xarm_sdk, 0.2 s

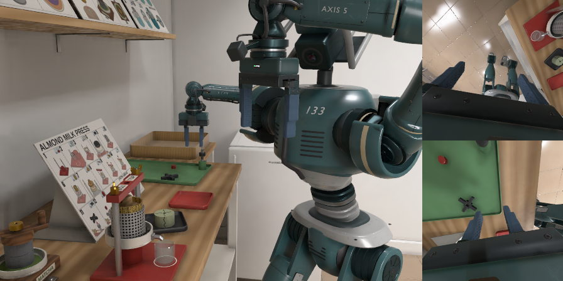R 92 -582 147, 1 1 -100, -77 64 0, 44. L 376 182 362, 0 0 -100, 0 -100 0, 110. Base. Camera 843 736 491, -52 -83 -21, -85 53 0
right.set_servo_cartesian([91.6, -582.3, 147.5, -179.9, 0.7, -129.9])
right.set_gripper_position(337)
left.set_servo_cartesian([375.5, 181.7, 362.1, 179.9, 0.0, 0.1])
left.set_gripper_position(850)
base.move(0.0, 0.0, 0.0)

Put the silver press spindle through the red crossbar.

right.set_servo_cartesian([56.0, -620.1, 137.5, -179.5, 0.4, -124.4])
left.set_servo_cartesian([375.5, 181.9, 362.4, 180.0, 0.0, 0.1])
